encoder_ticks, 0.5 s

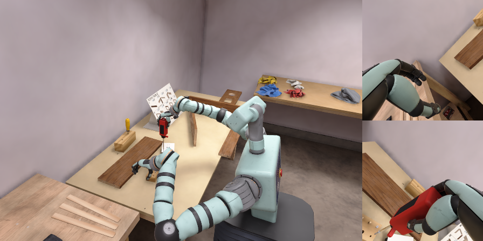R joints 81 60 -40 92 87 -98 74, 655 -230 1011, 9 1 -100, 100 0 9, 38, tips 13 16 105, 17 68 106, 3 65 106. L joints 65 70 -28 128 84 -108 96, 539 222 1012, 26 0 -97, -97 0 -26, 48, tips 13 -9 104, 18 -70 105, 3 -70 106. Torso joints 168. Base. Camera 45 995 1787, 33 -82 -47, -92 -39 4
2967,2725,1595,3096,3033,929,2886,38,13,16,105,17,68,106,3,65,106,2788,2842,1732,3507,2999,818,3139,48,13,-9,104,18,-70,105,3,-70,106,168,0,0,2048

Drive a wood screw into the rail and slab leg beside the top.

2967,2732,1596,3107,3037,925,2893,23,14,41,97,18,65,106,4,50,102,2788,2847,1734,3516,3003,815,3146,48,13,-9,105,18,-70,105,3,-70,106,168,-40,-13,2048
